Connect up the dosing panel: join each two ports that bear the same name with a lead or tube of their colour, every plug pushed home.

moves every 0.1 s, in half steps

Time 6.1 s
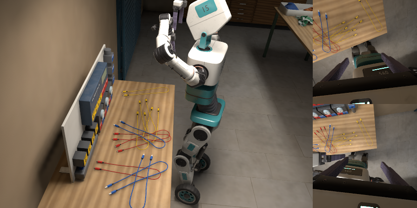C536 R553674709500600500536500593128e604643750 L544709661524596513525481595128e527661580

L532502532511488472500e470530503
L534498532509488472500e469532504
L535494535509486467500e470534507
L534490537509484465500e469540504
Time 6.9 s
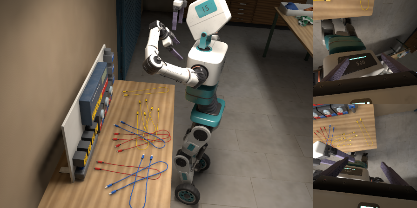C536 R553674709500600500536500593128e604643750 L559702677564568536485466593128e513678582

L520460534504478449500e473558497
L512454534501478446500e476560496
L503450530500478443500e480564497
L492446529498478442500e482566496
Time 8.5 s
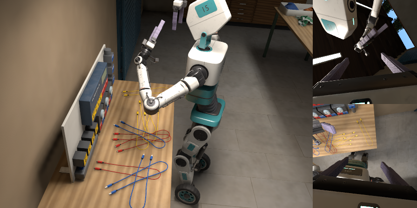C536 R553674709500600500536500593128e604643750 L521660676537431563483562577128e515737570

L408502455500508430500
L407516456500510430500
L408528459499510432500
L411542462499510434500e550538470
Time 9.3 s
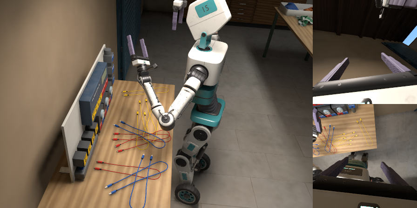C536 R553674709500600500536500593128e604643750 L485679660470430565557542571128e537752555

L457572496496518437500
L477558518491522444500
L506536538489528456500e508528515
L536518550489536469500e496530524
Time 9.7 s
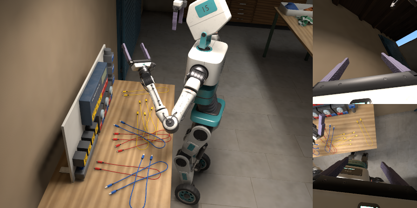C536 R553674709500600500536500593128e604643750 L483690665460449576581519555128e543756554

L565504553490544478500e491528528
L591492549492548487500e490524530
L614482538493552496500e489524532
L628482521495556503500e491524533
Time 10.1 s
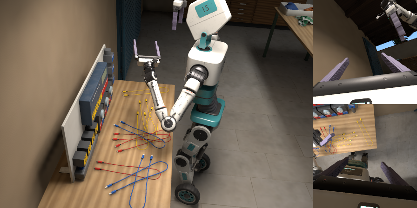C536 R553674709500600500536500593128e604643750 L505687675488456589597514520128e541762560

L620494502494552506500e500524525
L580530487484538505500e515520511
L515584480467516497500e535514489
L456628473453494491500e549506472
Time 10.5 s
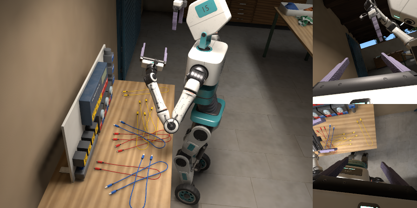C536 R553674709500600500536500593128e604643750 L518695672509468594599516496128e544766562

L425650465446480484500e552496463
L421654453446474480500e551490462
L426652437446474478500e546486463
L433648423445472475500e542480463
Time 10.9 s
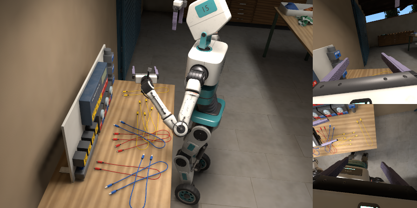C536 R553674709500600500536500593128e604643750 L500733659488513598599500512128e556765554

L442640409447470474500e539476466
L450632397450470473500e536476468
L461622390452470473500e531474470
L470608387454470474500e528472473
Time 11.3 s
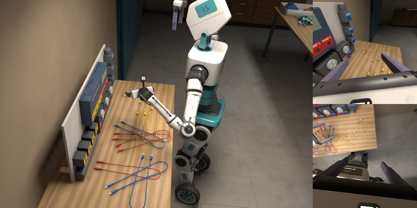C536 R553674709500600500536500593128e604643750 L490761636474551582592489537128e565761548

L478594383456470475500e523472476
L485582381460470476500e522474478
L492570384463470479500
L497558387465472480500
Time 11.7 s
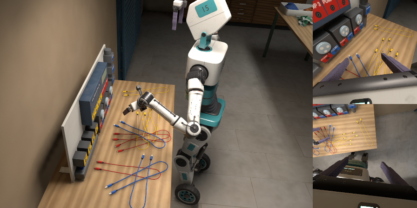C536 R553674709500600500536500593128e604643750 L488778610469577556579487560128e571755543

L503548396468474481500
L505538403472476484500
L506528411473476487500
L509520421477478488500
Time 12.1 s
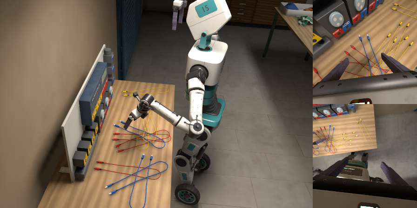C536 R553674709500600500536500593128e604643750 L489786591471589536566492574128e574751540

L511516430480482489500
L509512440482486490500
L508508452485488493500e503482491
L506506462489490496500
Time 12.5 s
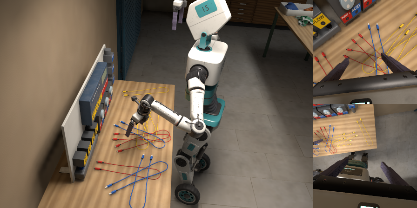C536 R553674709500600500536500593128e604643750 L491789576474595520556498583128e576748539

L507504473492492497500
L503502484495494496500
hold
L500500500
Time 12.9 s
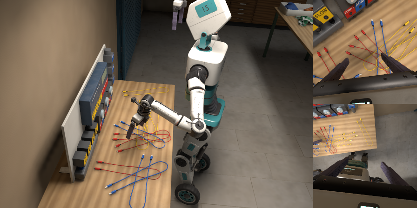C536 R553674709500600500536500593128e604643750 L492789573475596516553500585128e576747538

hold
hold
R503512511500500500497 L494498517503500505492
R504528527501500503488 L488498536506500508469
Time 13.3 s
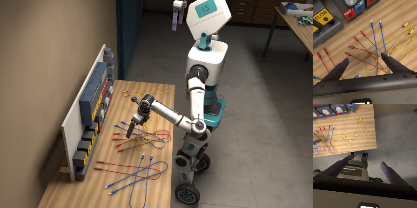C536 R553676710500600500536500593128e605643751 L491789575473595517553500585128e576748538

R506548551501498504500 L479502565508500513500
R509568568501498504482e536532569 L472506592511502518460
R509582581503498505500e542544577 L466514609513502523460
R509588587502498507490e543554580 L464522614516500527460
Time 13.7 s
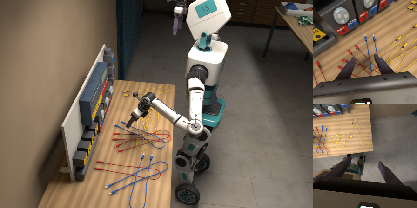C536 R555692726496600502534500594097e612650766 L484791596460588525553501585063e574750540

R508590589502496507500e542562577 L463530612517500525470
R506592589503496505489e540568570 L465536604516500522480
R504592588504498506500e538572563 L468540584513500519500
R503592587504498508490e534582562 L469538561510500514500
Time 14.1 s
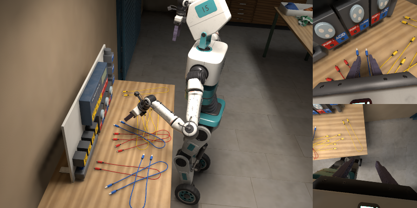C536 R556713746490599503532500595076e621666782 L477799616447578533553500585032e569758545

R500592589502498507500 L473532537
R500594589503498505489 L476528522
R500594589504498506500 L482520511
R499592586504496508490 L490512505
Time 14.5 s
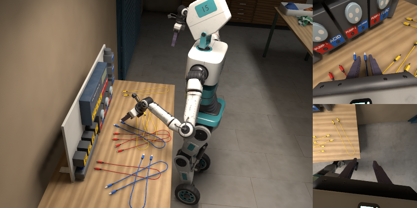C536 R556734765485599504530501595055e629686793 L472805621446577534553500585032e566763550

R499592586504496508500
R496592587504498508490
R492592588504498508500 L500500500
R490592587504498506491
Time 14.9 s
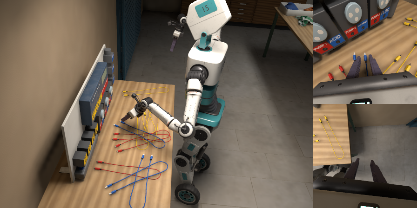C536 R554755784480598505527501596035e639704795 L472805621446577534553500585032e566763550

R490586581503498505500
R491576571502498507497
R492556554
R495534534503500503500
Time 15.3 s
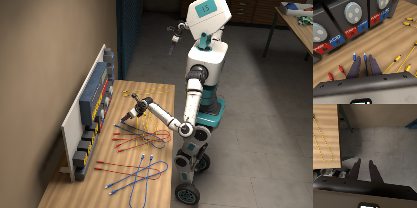C536 R553770798477597505526501597032e643712795 L472805621446577534553500585032e566763550

R497516516
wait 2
R498498499
L500502500
L497512503500502500500
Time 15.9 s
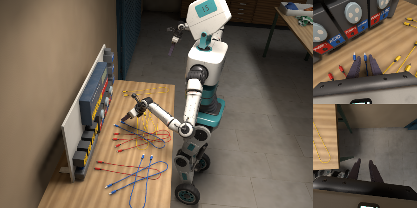C536 R553771799476597506526500597032e644712795 L472805621446577534553500585032e566763550

L494522506
L489532507
L489538507
L494530504
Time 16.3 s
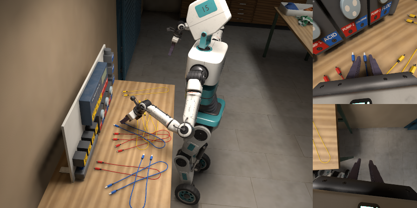C536 R553771799476597506526500597032e643712795 L470812622446577535554500584032e565766553

L499518502
hold
hold
L500500500500500500468
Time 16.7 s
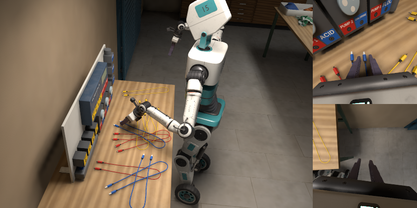C536 R553771799476597506526500597032e643712795 L470814623446577535554500584032e566767553

hold
hold
hold
hold
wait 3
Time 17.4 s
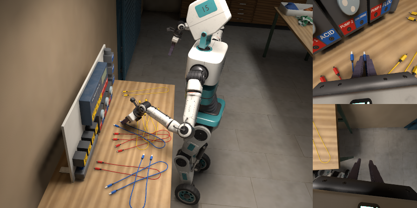C536 R553771799476597506526500597032e643712795 L470814623446577535554500584012e566767553

L503490499
L504478499
L508462503
L510446508499498502500
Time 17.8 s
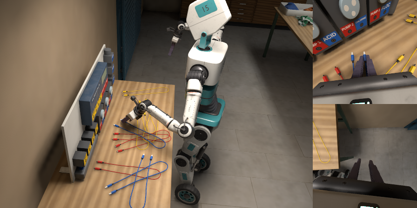C536 R553771799476597506526500597032e643712795 L471809623446577535554500584012e565765552

L511432525500494500500
L510422547500490500500
L510420566500488500500
L508418577500486500500
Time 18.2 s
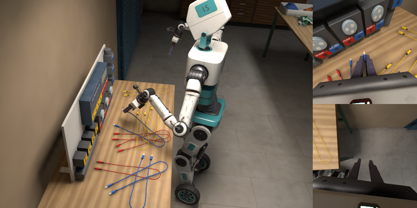C536 R553771799476597506526500597032e643712795 L473793632443576530548501588012e556768558

L504418582500484500500
L503420585501484498500
L501420587503484499500
L497422585502484501500
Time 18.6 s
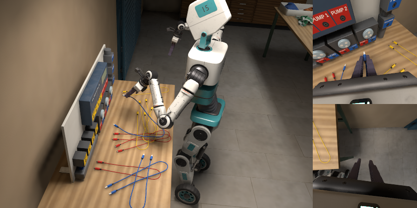C536 R552771799476597507526500597032e643712795 L474775651440577523536500593012e535771581

L498430575500486500500
L498438569500490500500e427450581
L499442567502490501500e409404533
L496442568502488501500e405370521
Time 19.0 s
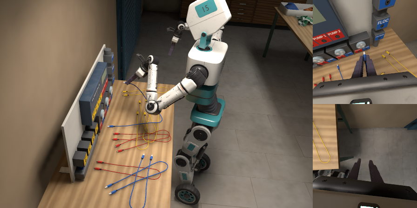C536 R553771799476597507526500597032e643712795 L473760667437576517527500596012e516759599

L494440570501488498500e420364537
L493434578501488498500e444372561
L491430585503486499500e464382577
L484434587503486499500e482392580
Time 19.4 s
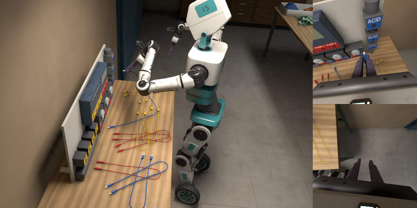C536 R552771799476597507526500597032e643712795 L471746684436576509515501599012e502730613

L475440580503488499500e495398572
L462454563502492501500e501410549
L452470543502496501500e504438525
L450484523e503472511
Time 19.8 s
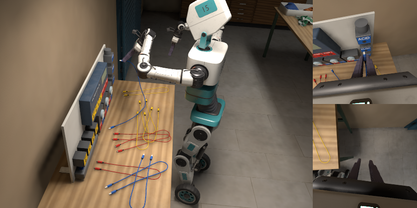C536 R553771799476597506526500597032e643712795 L464736698436576504507501600012e502711625

L456494511e501492503
L472502503e499498496
L485502501e499500496
L493498502
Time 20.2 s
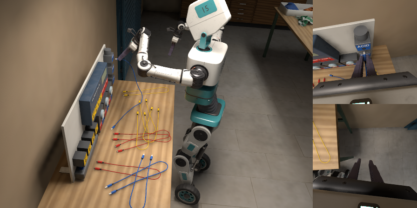C536 R552771799476597506526500597032e643712795 L457735699436576505508500600012e502709625

hold
L500500500
hold
hold
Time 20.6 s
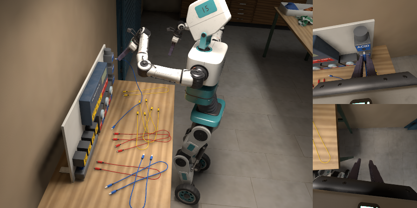C536 R553771799476597506526500597032e643713795 L457735699436576505508500600012e502709625

hold
L492502499
L484502499
L481502500
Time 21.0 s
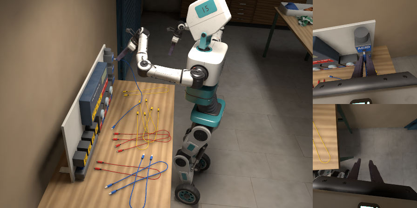C536 R553771799476597506526500597032e643713795 L455735699436577505508500600012e502710625

L482500503
L484500503
L485500501
hold
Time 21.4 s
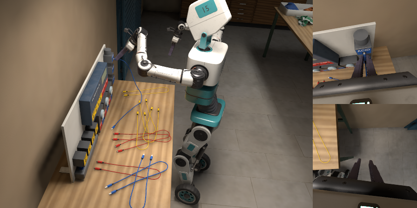C536 R553771799476597506526500597032e643713795 L452736700436577505508500600012e503709626

L490500499
hold
L492500499501498503500
hold
hold
